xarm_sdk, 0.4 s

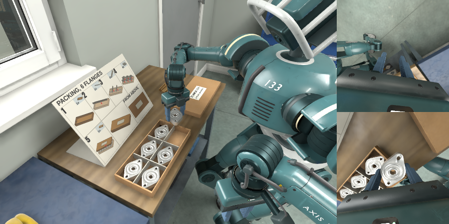R 337 -190 84, 0 1 -100, -94 -35 0, 63. L 310 298 180, 0 0 -100, 100 0 0, 36. Base. Camera 515 497 679, -16 -76 -63, -98 21 0
right.set_servo_cartesian([336.6, -190.5, 84.1, -179.9, 0.4, -69.4])
right.set_gripper_position(488)
left.set_servo_cartesian([310.5, 298.0, 180.3, -179.7, 0.1, 89.9])
left.set_gripper_position(281)
base.move(0.0, 0.0, 0.0)

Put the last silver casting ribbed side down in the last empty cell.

right.set_servo_cartesian([344.3, -121.8, 65.0, -179.9, 0.7, -74.7])
right.set_gripper_position(413)
left.set_servo_cartesian([310.5, 298.1, 180.2, -179.7, 0.1, 89.9])
